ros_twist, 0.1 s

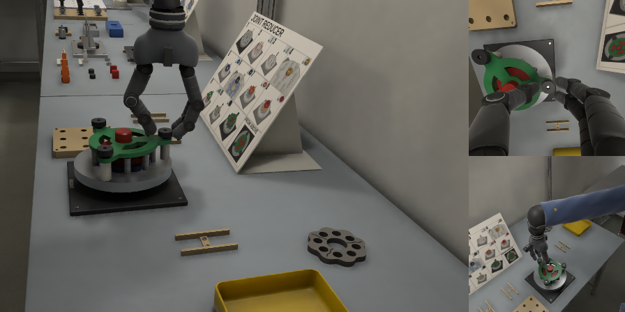R 556 -505 118, 0 0 -100, 90 -43 0, 27, tips 0 -25 176, 15 24 178, -15 24 179. Base. Camera 141 -1259 450, 56 72 -41, 81 -58 8

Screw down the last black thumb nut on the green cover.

twist: {linear: {x: -0.003, y: -0.006, z: -0.001}, angular: {x: 0.00, y: 0.01, z: 1.77}}
gripper: {position: 0.027}
thumb: {thumb_x: 0.000, thumb_y: 0.000, thumb_z: 0.000}
index: {index_x: 0.000, index_y: 0.000, index_z: 0.000}
middle: {middle_x: 0.000, middle_y: 0.000, middle_z: 0.000}
cmd_vel: {linear: {x: 0.000, y: 0.000}, angular: {z: 0.00}}
